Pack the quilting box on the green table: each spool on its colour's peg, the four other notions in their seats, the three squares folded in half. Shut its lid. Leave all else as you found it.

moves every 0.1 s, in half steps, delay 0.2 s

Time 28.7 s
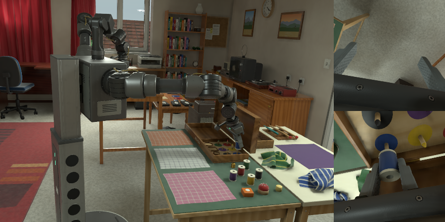C515 R603640608538592509478500598031e548553554 L425581742500600500448500585110e365491736

R500510500
R500512500
R500512500
R500512500
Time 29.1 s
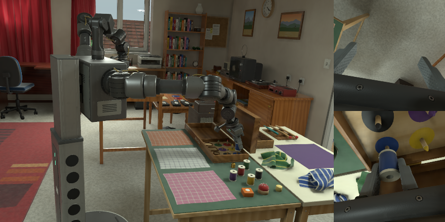C515 R603642608538592509478500598031e548554554 L425581742500600500448500585110e365491736

R500510500
R500512500
R500512500
R498512501
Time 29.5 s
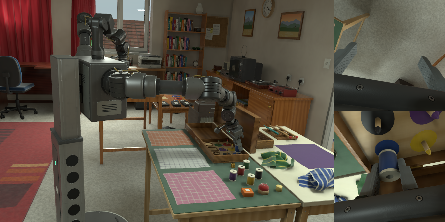C515 R603644608538592508478500598031e548555554 L425581742500600500448500585110e365491736

R500510500
R500508500
R500506500
R500504500
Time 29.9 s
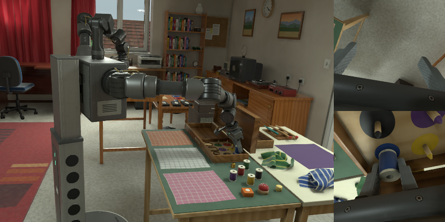C515 R603647608538592509478500598031e548557555 L425581742500600500448500585110e365491736

R499504498
R500506500
hold
R500500500
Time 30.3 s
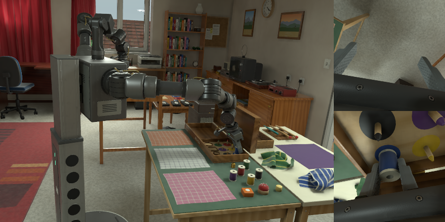C515 R603648608538592509478500598031e548558555 L425581742500600500448500585110e365491736

hold
hold
hold
hold
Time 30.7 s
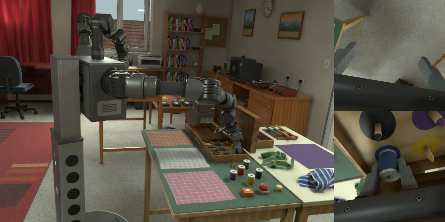C515 R603648608538592509478500598031e548558555 L425581742500600500448500585110e365491736

hold
R500500500500500500512
hold
hold
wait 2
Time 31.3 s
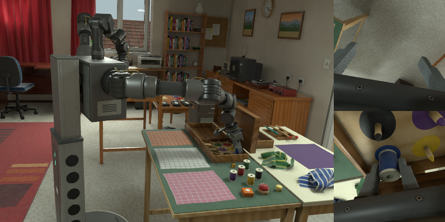C515 R603648608538592509478500598040e548558555 L425581742500600500448500585110e365491736

hold
R497486500
R493472498
R490450497
R486440491
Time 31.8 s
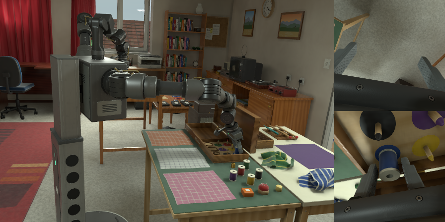C515 R603646608538592509478500598043e548557555 L425581742500600500448500585110e365491736

R484438465
R480450435500500503503
R481468413
R481480403e480482408
